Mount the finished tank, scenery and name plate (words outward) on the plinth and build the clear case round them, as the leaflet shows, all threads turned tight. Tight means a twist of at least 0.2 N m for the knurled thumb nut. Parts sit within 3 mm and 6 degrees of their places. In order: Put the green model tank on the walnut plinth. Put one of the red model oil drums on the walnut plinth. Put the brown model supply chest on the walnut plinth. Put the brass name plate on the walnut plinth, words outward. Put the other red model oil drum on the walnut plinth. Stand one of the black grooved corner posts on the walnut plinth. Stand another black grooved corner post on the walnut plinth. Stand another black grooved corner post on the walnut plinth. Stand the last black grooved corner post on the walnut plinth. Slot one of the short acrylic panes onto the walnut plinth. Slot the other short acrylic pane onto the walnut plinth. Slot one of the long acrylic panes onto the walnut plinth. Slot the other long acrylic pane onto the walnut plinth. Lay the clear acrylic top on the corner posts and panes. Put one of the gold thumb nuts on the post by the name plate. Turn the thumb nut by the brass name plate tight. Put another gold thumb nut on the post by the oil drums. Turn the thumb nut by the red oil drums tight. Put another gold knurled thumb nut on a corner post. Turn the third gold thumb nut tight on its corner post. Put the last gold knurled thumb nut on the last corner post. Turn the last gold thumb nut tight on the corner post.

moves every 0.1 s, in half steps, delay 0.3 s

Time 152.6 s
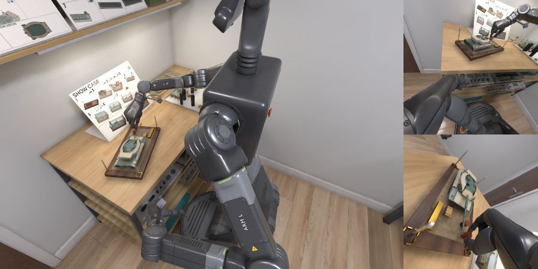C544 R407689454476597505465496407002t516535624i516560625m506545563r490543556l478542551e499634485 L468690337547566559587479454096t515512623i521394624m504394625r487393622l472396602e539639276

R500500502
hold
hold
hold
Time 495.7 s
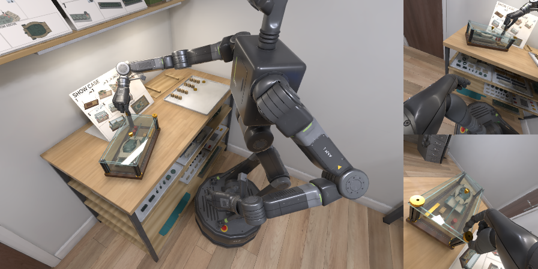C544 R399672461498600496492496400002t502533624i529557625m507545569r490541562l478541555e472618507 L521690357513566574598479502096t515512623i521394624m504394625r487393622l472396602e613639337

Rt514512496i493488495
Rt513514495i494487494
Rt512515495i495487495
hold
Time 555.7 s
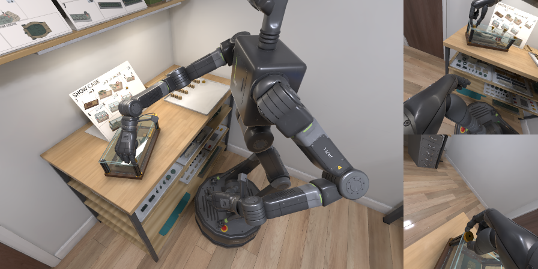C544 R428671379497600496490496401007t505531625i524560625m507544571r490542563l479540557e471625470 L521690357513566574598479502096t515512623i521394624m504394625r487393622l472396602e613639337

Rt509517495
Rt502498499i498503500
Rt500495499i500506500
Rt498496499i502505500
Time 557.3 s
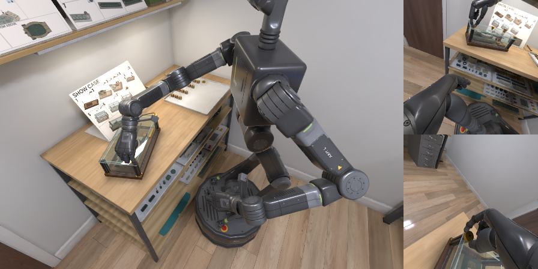C544 R428671379497600496490496401001t502535624i527558625m507544571r490542563l479540557e471625470 L521690357513566574598479502096t515512623i521394624m504394625r487393622l472396602e613639337

Rt513513495i494489495
Rt513515495
Rt512516495i497487495
hold
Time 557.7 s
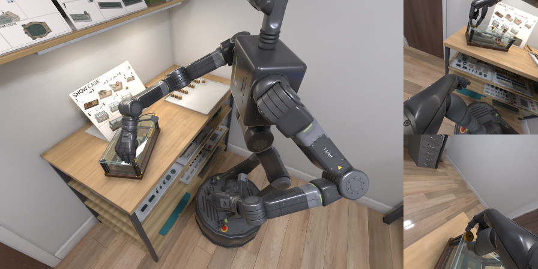C544 R428672379497600496490496401008t506530624i522562625m507544571r490542563l479540557e471625470 L521690357513566574598479502096t515512623i521394624m504394625r487393622l472396602e613639337

Rt503499500i497502500
Rt501496499i499505500
Rt500495500i500505500
Rt495497500i504503500
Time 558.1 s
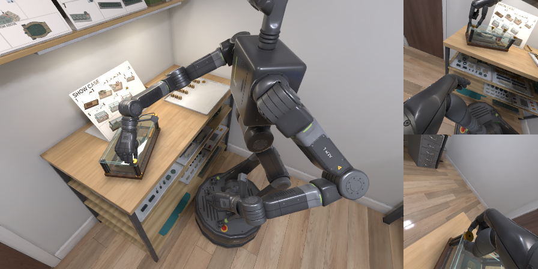C544 R428672379497600496490496401011t514529624i516565625m507544571r490542563l479540557e471625470 L521690357513566574598479502096t515512623i521394624m504394625r487393622l472396602e613639337

Rt489501500i510499500
Rt485506500i514495500
Rt487508500i512493500
Rt496509500i505492500
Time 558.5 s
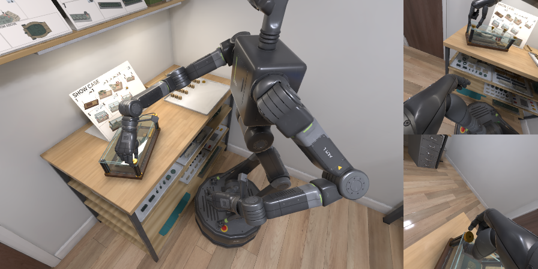C544 R429672379497600496490496401017t509524624i520569625m507544571r490542563l479540557e471625470 L521690357513566574598479502096t515512623i521394624m504394625r487393622l472396602e613639337

Rt505512499i497488498
Rt512515498i493485496
Rt514510499i494489496
hold
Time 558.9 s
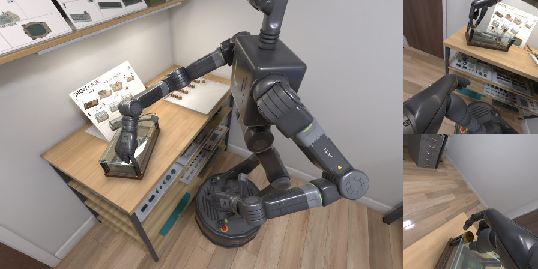C544 R428672379497600496490496401005t498533624i531561625m507544571r490542563l479540557e471625470 L521690357513566574598479502096t515512623i521394624m504394625r487393622l472396602e613639337

Rt513509498i494491496
Ri494491496
Rt513512496i493491495
Rt513513496
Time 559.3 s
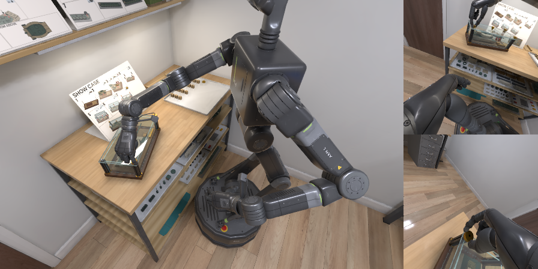C544 R428672379497600496490496401003t503533625i527558625m507544571r490542563l479540557e471625470 L521690357513566574598479502096t515512623i521394624m504394625r487393622l472396602e613639337

Rt513514495i494489495
Rt512515495i495488496
Rt511516495
Rt505500500i497502500
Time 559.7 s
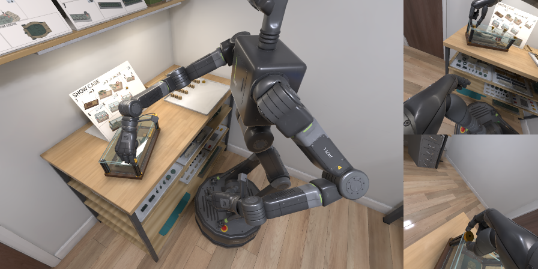C544 R428672379497600496490496401008t507530624i522562625m507544571r490542563l479540557e471625470 L521690357513566574598479502096t515512623i521394624m504394625r487393622l472396602e613639337

Rt502497500i499504500
Rt501496500i500505500
Rt498497500i502504500
Rt492500500i508501500
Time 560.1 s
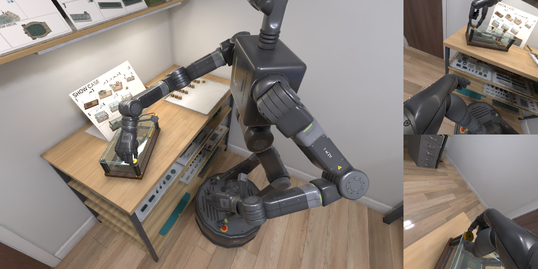C544 R428672379498600496490496401012t514528624i515565625m507544571r490542563l479540557e471625470 L521690357513566574598479502096t515512623i521394624m504394625r487393622l472396602e613639337

Rt486504500i512496500
Rt485507500i513493500
Rt492508499i508492499
Rt501511499i500490498
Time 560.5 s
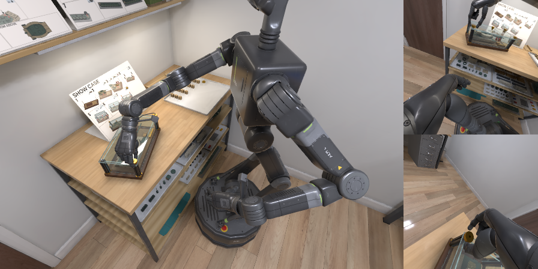C544 R429672379497600496490496401016t509525624i521569625m507544571r490542563l479540557e471625470 L521690357513566574598479502096t515512623i521394624m504394625r487393622l472396602e613639337

Rt510514499i494486497
Rt512515498i492486496
Rt513510499i495491497
Ri495491496
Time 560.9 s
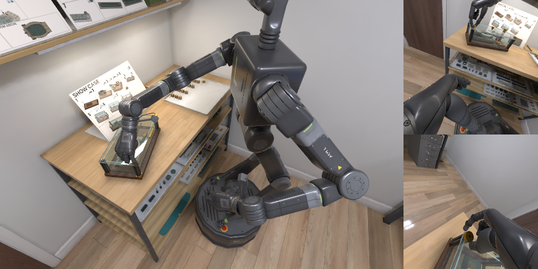C544 R428672379497600496490496401002t499534624i529558624m507544571r490542563l479540557e471625470 L521690357513566574598479502096t515512623i521394624m504394625r487393622l472396602e613639337

Rt514510498i495491496
Rt514511497i494491496
Rt514512496i494490496
Rt513514495i494489495
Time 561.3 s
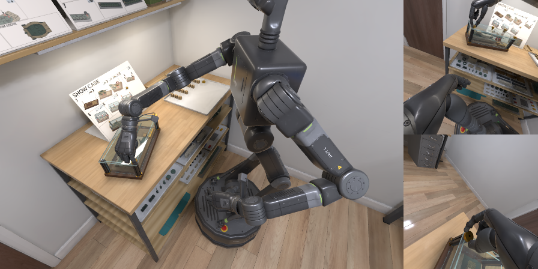C544 R428671379497600496490496401003t502533625i527558625m507544571r490542563l479540557e471625470 L521690357513566574598479502096t515512623i521394624m504394625r487393622l472396602e613639337

Rt513515495i495488495
Ri496487495
hold
Rt502499499i498503500
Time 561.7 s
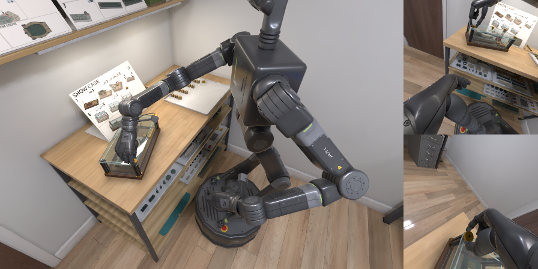C544 R428672379497600496490496401009t509529624i520562625m507544571r490542563l479540557e471625470 L521690357513566574598479502096t515512623i521394624m504394625r487393622l472396602e613639337

Rt501496499i500506500
Rt499496499
Rt495498500i506503500
Rt488502500i511498500
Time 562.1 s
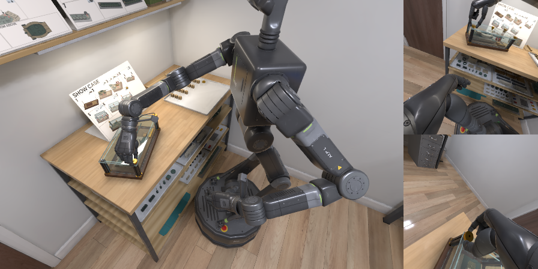C544 R428672379498600496490496401013t514527624i515566625m507544571r490542563l479540557e471625470 L521690357513566574598479502096t515512623i521394624m504394625r487393622l472396602e613639337

Rt485506500i514494500
Rt489509500i511492500
Rt497510500i503491499
Rt507513499i496488497
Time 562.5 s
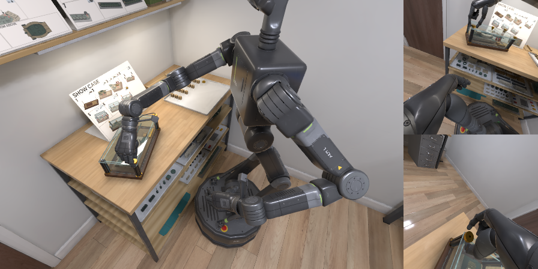C544 R429672379498600496490496401015t506526624i524568625m507544571r490542563l479540557e471625470 L521690357513566574598479502096t515512623i521394624m504394625r487393622l472396602e613639337

Rt511514498i492485495
Rt513510499i494490497
Rt513509499
Rt513509498i494491496
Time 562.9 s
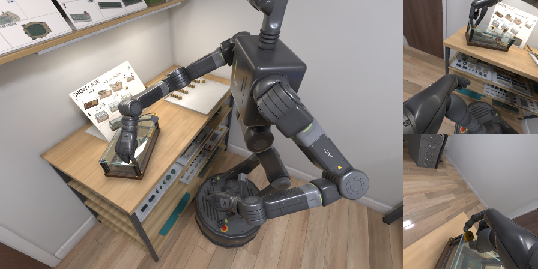C544 R428672379497600496490496401001t500535624i529557624m507544571r490542563l479540557e471625470 L521690357513566574598479502096t515512623i521394624m504394625r487393622l472396602e613639337

Rt513511497
Rt513512496i494490495
Rt513513496i494490496
Rt513514495
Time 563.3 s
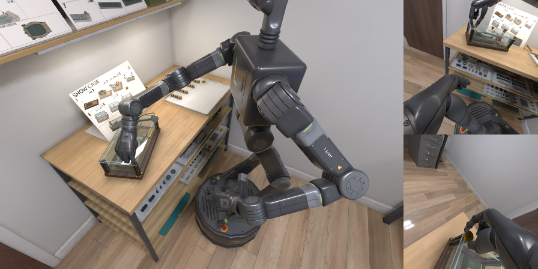C544 R428672379497600496490496401005t503532625i526559625m507544571r490542563l479540557e471625470 L521690357513566574598479502096t515512623i521394624m504394625r487393622l472396602e613639337

Rt512516495i496488495
hold
Rt504500500i497502500
Rt502497499i498505500
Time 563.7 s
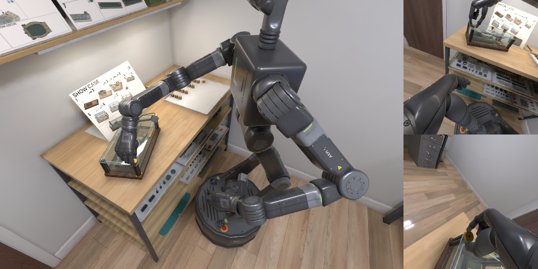C544 R428672379497600496490496401010t510529624i519563625m507544571r490542563l479540557e471625470 L521690357513566574598479502096t515512623i521394624m504394625r487393622l472396602e613639337

Rt501496499i499505500
Rt497497500i503504500
Rt491500500i509500500
Rt486505500i514495500
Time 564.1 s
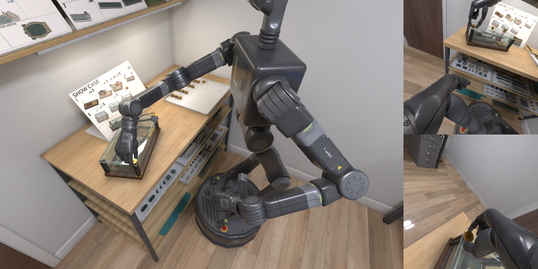C544 R428672379498600496490496401014t514527624i515567625m507544571r490542563l479540557e471625470 L521690357513566574598479502096t515512623i521394624m504394625r487393622l472396602e613639337

Rt486508500i513492500
Rt493509500i506492500
Rt503511499i498489498
Rt511514498i493486496
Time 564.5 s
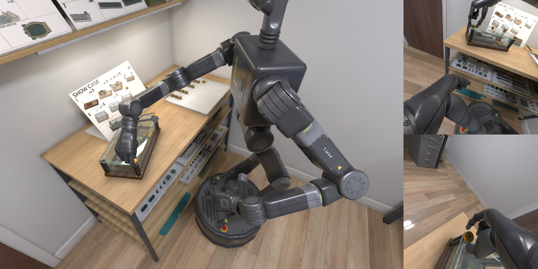C544 R428672379497600496490496401013t503527624i527566625m507544571r490542563l479540557e471625470 L521690357513566574598479502096t515512623i521394624m504394625r487393622l472396602e613639337

Rt512514498i493486495
Rt513509499i495491497
Rt513509499i494491497
Rt514510498i494491496
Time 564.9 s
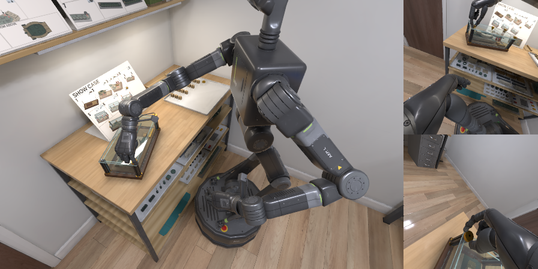C544 R428672379497600496490496401001t500535624i528557625m507544571r490542563l479540557e471625470 L521690357513566574598479502096t515512623i521394624m504394625r487393622l472396602e613639337

Rt513511497i493491495
Rt514513496i494490495
Rt513514495i494489495
Rt512515495
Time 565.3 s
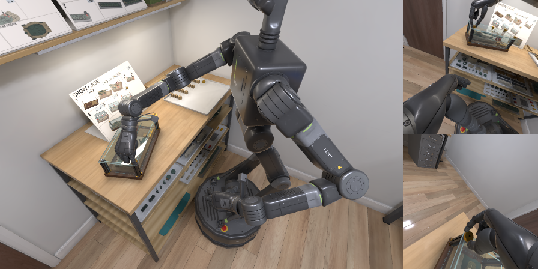C544 R428672379497600496490496401005t504532625i525559625m507544571r490542563l479540557e471625470 L521690357513566574598479502096t515512623i521394624m504394625r487393622l472396602e613639337

Rt511516495i497487496
hold
Rt502498499i498503500
Rt500495500i499506500
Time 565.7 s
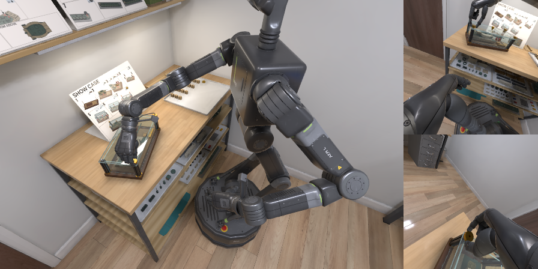C544 R428672379497600496490496401010t512529624i518563625m507544571r490542563l479540557e471625470 L521690357513566574598479502096t515512623i521394624m504394625r487393622l472396602e613639337

Rt498496500i501505500
Rt493499500i507502500
Rt487503500i512497500
Rt485507500i514493500
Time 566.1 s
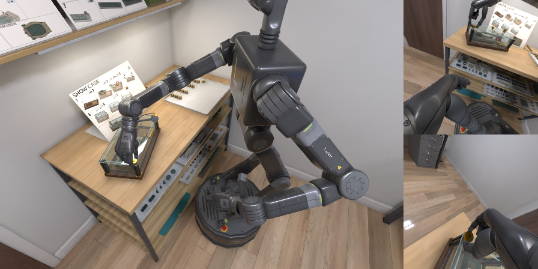C544 R428672379498600496490496401015t514526624i515568625m507544571r490542563l479540557e471625470 L521690357513566574598479502096t515512623i521394624m504394625r487393622l472396602e613639337

Rt490508500i509492500
Rt499510500i502491499
Rt508513499i495487497
Rt512515497i492485495
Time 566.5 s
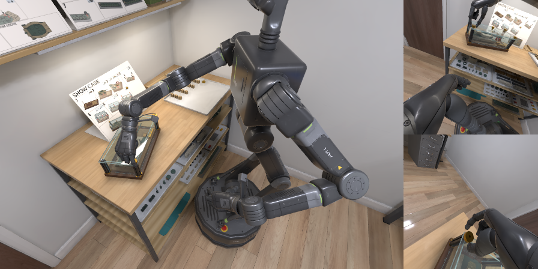C544 R428672379497600496490496401011t500529625i529565626m507544571r490542563l479540557e471625470 L521690357513566574598479502096t515512623i521394624m504394625r487393622l472396602e613639337

Rt513510499i494491497
Rt513509498
Rt514509498i495491496
Rt513511497i494491496
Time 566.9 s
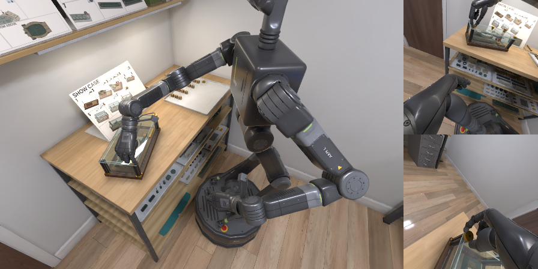C544 R428672379498600496490496401001t500535624i528557625m507544571r490542563l479540557e471625470 L521690357513566574598479502096t515512623i521394624m504394625r487393622l472396602e613639337

Rt513512496i494490495
Rt513514495i494489495
R500500502t512515495
Rt511516495i496487495
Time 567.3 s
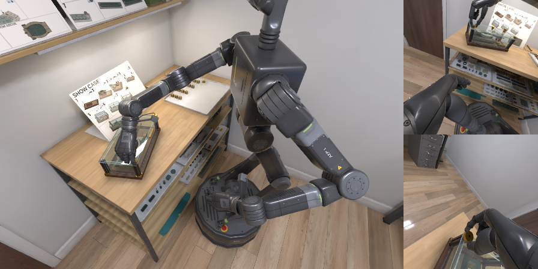C544 R428672379498600496490496401007t505531625i524560626m507544571r490542563l479540557e471625470 L521690357513566574598479502096t515512623i521394624m504394625r487393622l472396602e613639337

hold
Rt503499500i497502500
Rt501496499i500505500
Rt500496499i501505500
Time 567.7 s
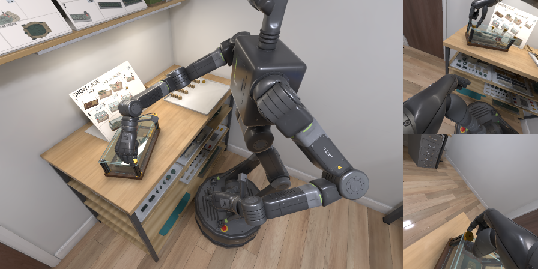C544 R428672379497600496490496401010t514529624i515564625m507544571r490542563l479540557e471626470 L521690357513566574598479502096t515512623i521394624m504394625r487393622l472396602e613639337

Rt496498500i505503500
Rt489501500i510499500
Rt485506500i513495500
Rt487508500i512493500
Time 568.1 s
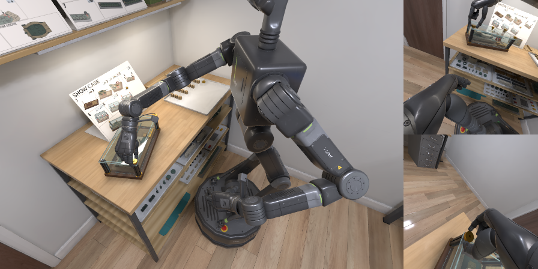C544 R429672379498600496490496401016t514525624i516568625m507544571r490542563l479540557e471626470 L521690357513566574598479502096t515512623i521394624m504394625r487393622l472396602e613639337

Rt495509500i505492499
Rt505512500i497489498
Rt511515498i492485496
Rt514510499i494489497
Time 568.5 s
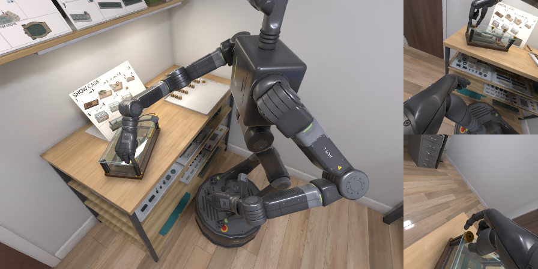C544 R428672379498600496490496401008t498530624i531563625m507544571r490542563l479540557e471626470 L521690357513566574598479502096t515512623i521394624m504394625r487393622l472396602e613639337

Ri495491497
Rt513509498i495491496
Rt513510497i494491495
Rt513512496i494490495
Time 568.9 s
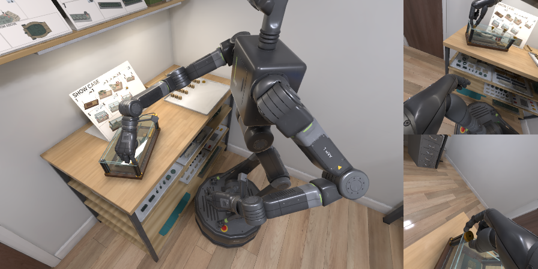C544 R428672379497600496490496401002t501534624i528558625m507544571r490542563l479540557e471626470 L521690357513566574598479502096t515512623i521394624m504394625r487393622l472396602e613639337

Rt513513496i494490496
Rt513514496i495489496
Rt512515495i495488495
Rt511516495
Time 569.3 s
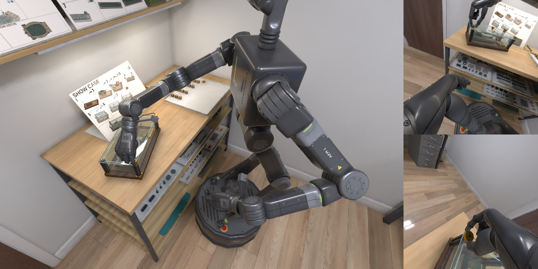C544 R428672379497600496490496401007t506530624i523561625m507544571r490542563l479540557e471626470 L521690357513566574598479502096t515512623i521394624m504394625r487393622l472396602e613639337

Rt504500499i496502500
Rt502497499i499504500
Rt501496499i500505500
Rt498497500i503504500
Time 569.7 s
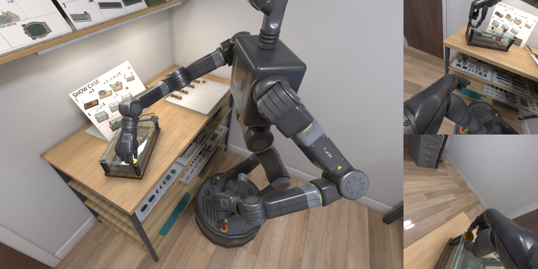C544 R428672379497600496490496401010t514529624i516564625m507544571r490542563l479540557e471626470 L521690357513566574598479502096t515512623i521394624m504394625r487393622l472396602e613639337

Rt492500500i508501500
Rt486504500i513496500
Rt485508500i513493500
Rt492508500i508492500
